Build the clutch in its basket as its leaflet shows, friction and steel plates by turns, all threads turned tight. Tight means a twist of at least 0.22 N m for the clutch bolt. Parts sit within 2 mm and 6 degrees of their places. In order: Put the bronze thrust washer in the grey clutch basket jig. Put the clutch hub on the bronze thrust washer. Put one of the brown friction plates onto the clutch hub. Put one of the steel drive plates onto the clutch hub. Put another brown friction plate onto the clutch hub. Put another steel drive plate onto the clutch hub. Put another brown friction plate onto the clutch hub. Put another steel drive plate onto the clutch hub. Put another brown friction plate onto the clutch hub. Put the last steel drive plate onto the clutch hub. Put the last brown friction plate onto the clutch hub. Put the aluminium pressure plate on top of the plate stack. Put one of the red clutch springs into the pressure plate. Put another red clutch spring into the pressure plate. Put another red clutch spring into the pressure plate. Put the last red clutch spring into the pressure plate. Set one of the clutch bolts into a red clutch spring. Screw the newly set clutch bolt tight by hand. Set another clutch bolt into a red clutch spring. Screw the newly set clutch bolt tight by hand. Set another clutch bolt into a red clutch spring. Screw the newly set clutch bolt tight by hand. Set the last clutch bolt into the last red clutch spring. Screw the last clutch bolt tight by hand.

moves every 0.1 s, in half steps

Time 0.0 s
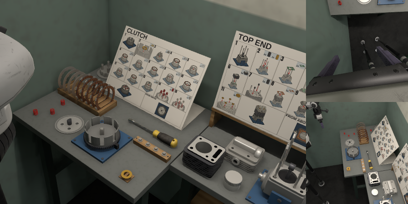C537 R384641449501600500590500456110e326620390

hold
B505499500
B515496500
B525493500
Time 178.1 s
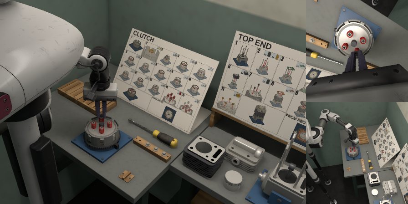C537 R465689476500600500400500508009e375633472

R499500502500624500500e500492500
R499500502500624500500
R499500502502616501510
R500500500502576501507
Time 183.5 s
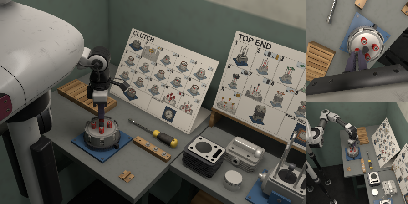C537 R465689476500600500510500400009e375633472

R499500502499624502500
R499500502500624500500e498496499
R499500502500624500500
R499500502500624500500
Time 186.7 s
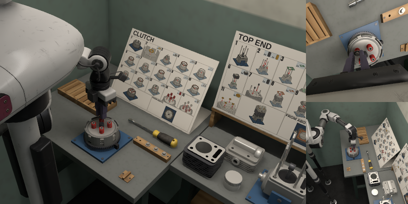C537 R465689476499600500579501439016e375633472

R500500500500380500500e500502500
R500500500501388498484
R500500500501428498500
R500500500500470500500
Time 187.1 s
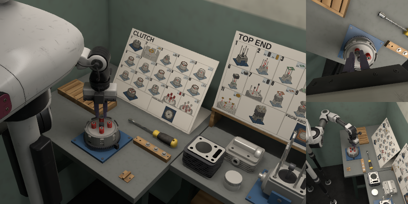C537 R465689476500600500600500506016e375634472

hold
R500500500
hold
hold
hold
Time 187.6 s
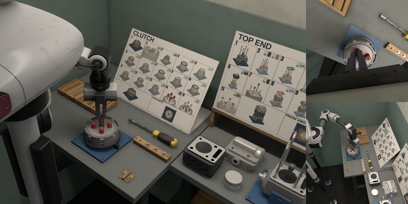C537 R465689476500600500600500509009e375634472

R500500500500550500500e500496500
R500500500500598500500
R500500500500622500500e500494500
R500500500500622500500
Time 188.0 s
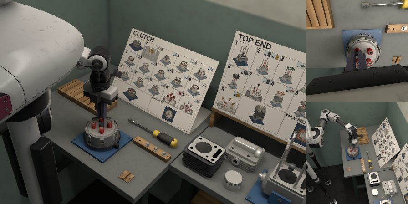C537 R465689476500600500585500447009e375633472

R500500500499624502500
R500500500499624502500e499494502
R500500500499624502500
R497500500500624500500e501496498
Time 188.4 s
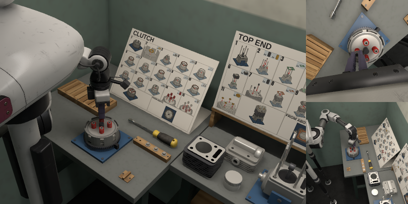C537 R465689476500600500525500403009e376633472

R497500500500624500500
R499502502500624500500e498494499
R499504502499624502500
R499508502499624502500
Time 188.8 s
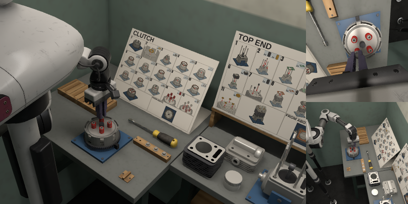C537 R465690476500600500434500425009e375632472

R499512502500624500500e498502499
R499516502500624500500
R499522502500624500500
R500526500499624502500e502504501
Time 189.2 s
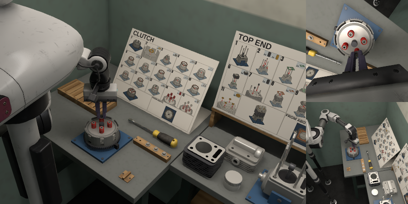C537 R465690476500600500400500502009e375633472

R500526500499624502500
R500528500499624502500
R500530500497620500500e498508499
R498530499497614500500e498500499
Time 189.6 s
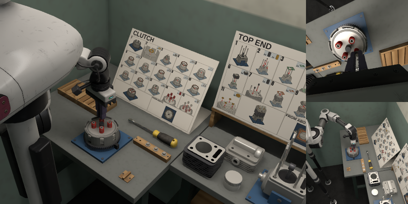C537 R465690477501600500435500576009e375632472

R498530499499604502500
R498530499500590503500
R498530499498558503500
hold
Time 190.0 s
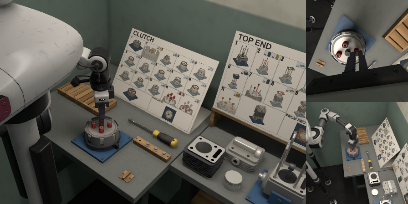C537 R466690477501600500480500598010e375631472

hold
hold
R497514498500478503500
R497502498500460503510
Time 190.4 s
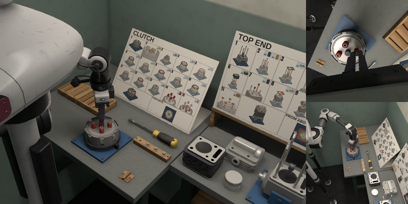C537 R465690476500600500473500596010e375631472

R498500499499466502506
R498500499500484500500
hold
hold
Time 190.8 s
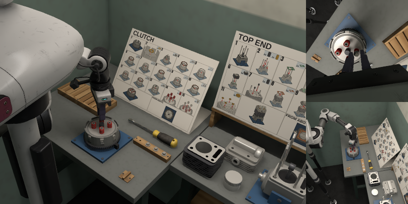C537 R465690476500600500463500593017e375631472

hold
hold
hold
R500490500
R503478500500496500500
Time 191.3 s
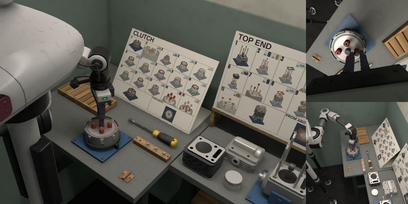C537 R465689476500600500463500593016e375630472

R508468499500486500503e508478506
R516468494500472500503e515472510
R529478491500450500503
R542494486500428500503
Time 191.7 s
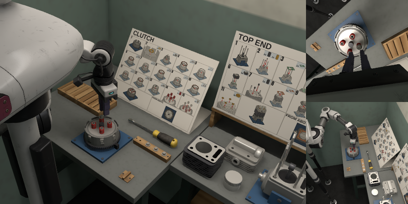C537 R469683475500600500440500580019e378626474

R550506485500412500500
R556518481500404500500e559496535
R557524479500400500500e564498534
R557524482500400500500e561500532
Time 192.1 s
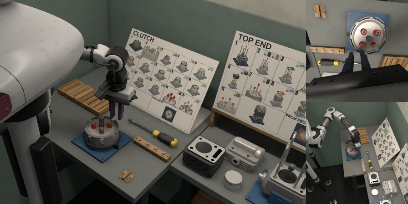C537 R479686472500600500406500534019e390625481

R557522482500400500500e561506529
R557522482500398500500e567508526
R557522479500398500500e564510524
R558522480501400498500e564512521
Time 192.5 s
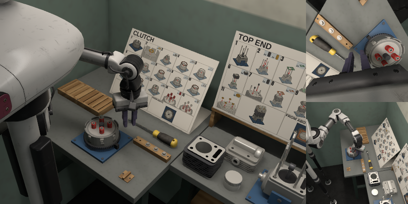C537 R491691468499600499407499465019e403626486

R557524482501400498500e564514517
R557524482500400500500
R554524482500404500500
R549524483500412500500
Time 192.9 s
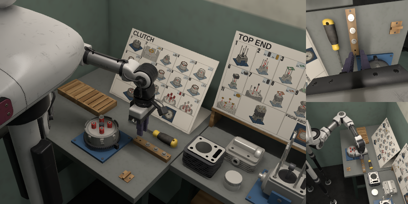C537 R504696464500600500457500410019e416630489

R538530488500430500500
R527532490500450500500
R516526494500472500500
R507518497
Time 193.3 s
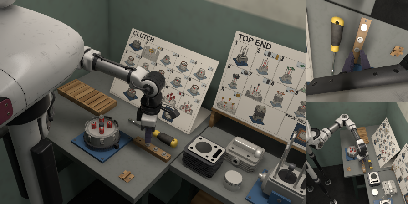C537 R509702462500600499487499401019e424634490

R500510500
hold
hold
hold
R500504500501500498497
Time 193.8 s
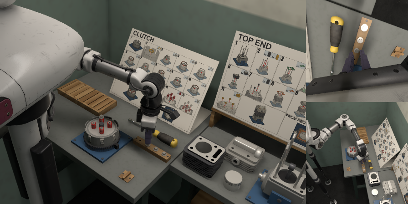C537 R509703462500600499487499401019e423635490

R500510500
R500518500
R500522500
R500520500502500501500
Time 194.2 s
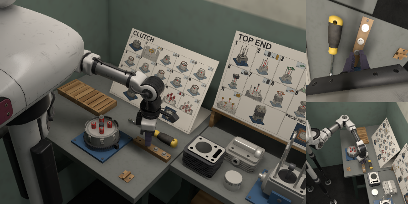C537 R509706462500600500487500401016e423637490

R500514500
hold
R500502500
hold
R500500500500500500484
hold
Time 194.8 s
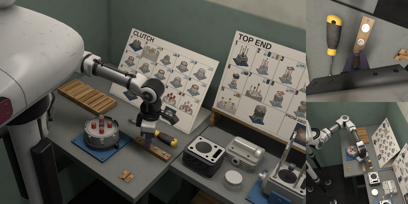C537 R509708462500600500487500401016e424637490

hold
hold
hold
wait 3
R500498500
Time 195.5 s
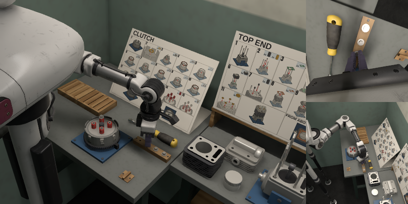C537 R509708462500600500487500401009e424637490

R500494500
R500486500
R497480500500496500500
R490474500500484500500
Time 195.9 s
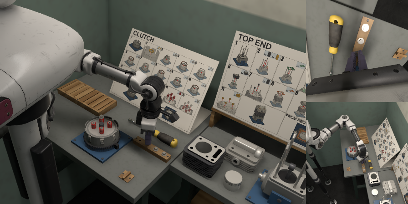C537 R508705462500600501489501401009e424636490

R483472500500468500500
R470468501500444500500
R457468501500422500500e455482495
R448466500500406500500e446480493
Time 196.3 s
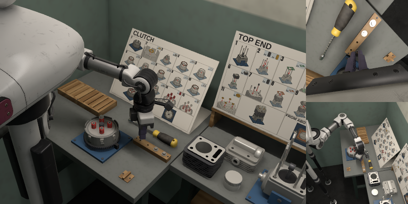C537 R503699462500600501524501403009e417634490

R446466500499400502500
R443468501499396502500
R443468501499394502500e436480483
R443468501500394500500e438476480
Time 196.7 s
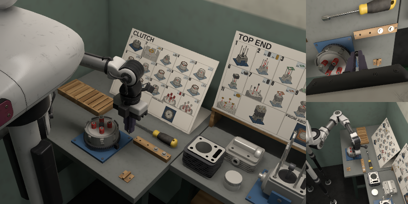C537 R492692462500600500582500443009e405631487

R443466501500396500500e436474476
R443464501500396500500
R441470500499394502500
R443466501499394502500
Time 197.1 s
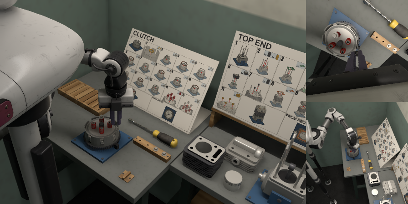C537 R478684462500600500597500523009e392626482

R446470500500396500500
R451480499500406500500e444476465
R458496500500420500500e452480468
R470516501500444500500
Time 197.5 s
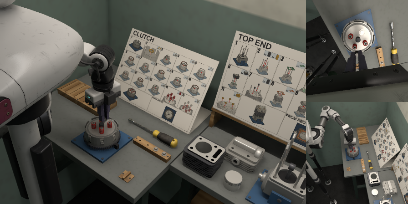C537 R469681462500600500566500575009e380622475

R481528499500466500500
R493528500
R497520500500496500500
hold
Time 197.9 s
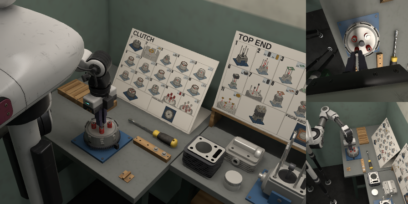C537 R467686462500600500558500582009e377624473

hold
R500500500
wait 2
R500502500
R501506498
R503510500500498500500
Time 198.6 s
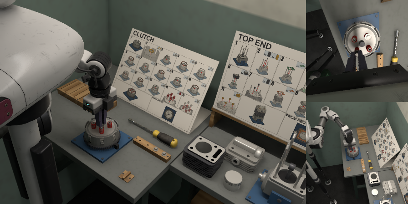C537 R467687462500600500558500582009e377624473

R503512500
R500510500
R500506500
R500504500502500501500
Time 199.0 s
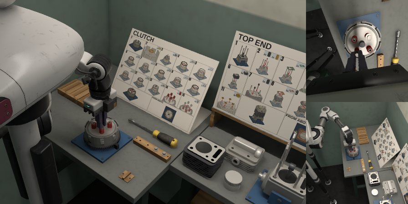C537 R467688462500600500557500582009e378625473

hold
hold
hold
R499504502500548500500
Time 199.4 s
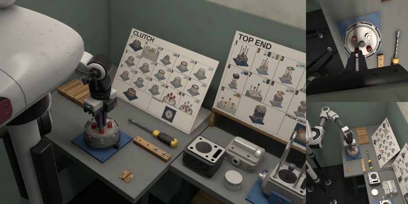C537 R467688462500600500559500581009e378625474

R499504502500596500500e498504499
R499504502499624502500
R499504502499626502500
R500504500499626502500e500512503
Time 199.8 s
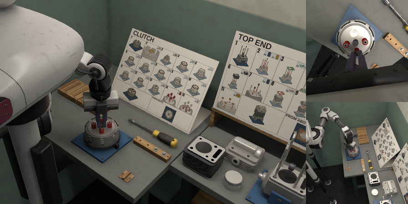C537 R467688462500600500599500510009e378626474

R500504500500626500500
R500504500500626500500e500504500
R499504502499626502500
R499504502499626502500
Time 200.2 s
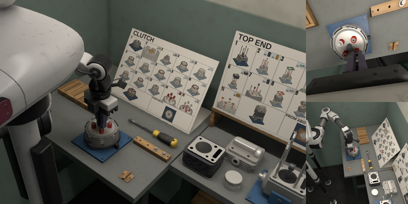C537 R468688462500600500579500439009e378628474

R499504502499626502500e499512502
R499504502500624500500
R499504502500624500500e498504499
R499504502500626500500
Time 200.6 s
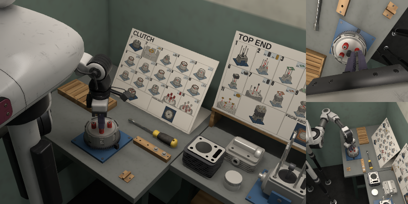C537 R468688462500600500493500400009e378630474

R499504502499626502500
R499504502499626502500e503506502
R499504502500626500500
R499504502500626500500e500504500
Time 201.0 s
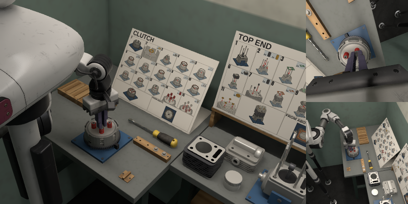C537 R468688462500600500419500441009e378631474

R499504502500626500500
R500504503500626500500e497502500
R500504503500626500500
R500504503500626500500
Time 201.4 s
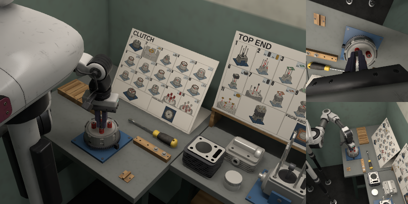C537 R467689462500600500401500513009e378632474

R500504503500626500500e497508500
R500504503500626500500
R500504503500618500510e497502500
R500504503500576500507
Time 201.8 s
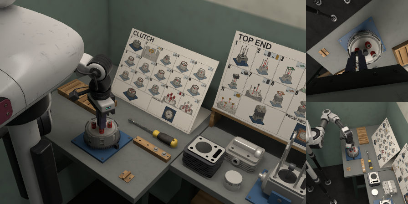C537 R467689462500600500452500588009e378633474

R500504503500532500500
hold
hold
hold
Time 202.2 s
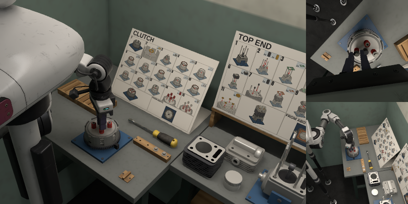C537 R467689462500600500458500591019e378633474

R500500500500492500500
R500500500500452500500
R500498500500408500500e498494499
R500498500500382500500
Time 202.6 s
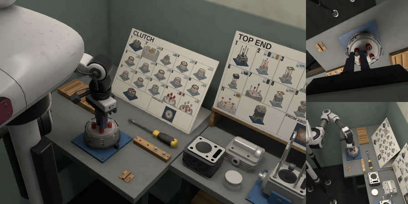C537 R467689462500600500432500573016e378633474

R500498500500376500500
R500500500502374501500e502490501
R500500500502376501500
R500500500502376501500
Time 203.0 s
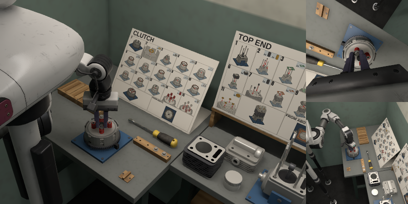C537 R467689462500600500401500484016e378631474

R500500500501376498500
R500500500501376498500e500490497
R500500500500376500500
R500500500500376500500
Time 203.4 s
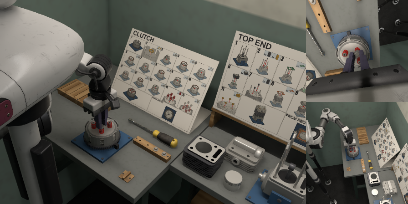C537 R467689462500600500440500420016e378630474

R500500500500376500500
R500500500500376500500e503488500
R500500500500374500500
R500500500502374501500
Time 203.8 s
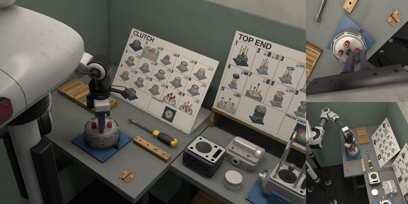C537 R467689462500600500533500406016e378628474

R498500499500376500500
R500500500500376500500e503490500
R500500500500376500500
R500500500500376500500
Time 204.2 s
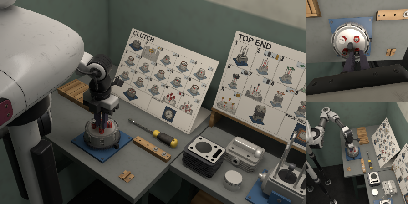C537 R467689462500600500594500465016e378627474

R500500500500376500500
R500500500500376500500e503490500
R500500500500376500500
R500500500502376501500
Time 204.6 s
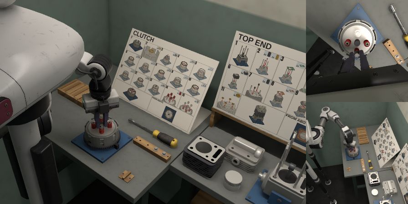C537 R467689462500600500587500549016e378625474

R500500500502382501484e502488501
R500500500500424500500
R500500500500468500500
hold
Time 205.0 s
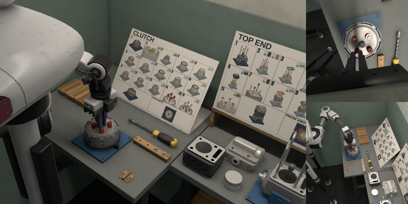C537 R467689462499600500557501582010e378624474

hold
hold
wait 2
R500500500500550500500
R500500500498598499500e498506499
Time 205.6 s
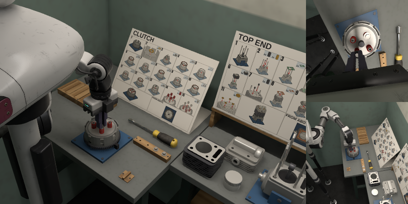C537 R467689462499600500573501568009e378624474

R500500500498622499500
R500500500500624500500
R500500500500624500500e502508501
R500500500500624500500
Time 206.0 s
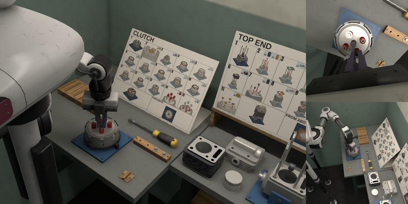C537 R467689462500600500599500488009e378626474

R500500500498624499500e501504498
R500500500499624502500
R500500500499624502500
R500502500500624500500e497508500
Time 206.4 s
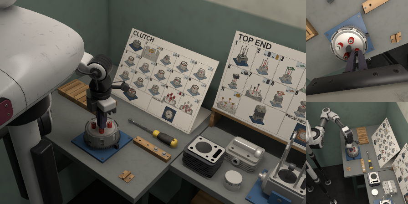C537 R468689462500600500564500423009e378628474

R498502499498626499500
R500502500500626500500
R500500500499624502500e500508503
R499500502499624502500
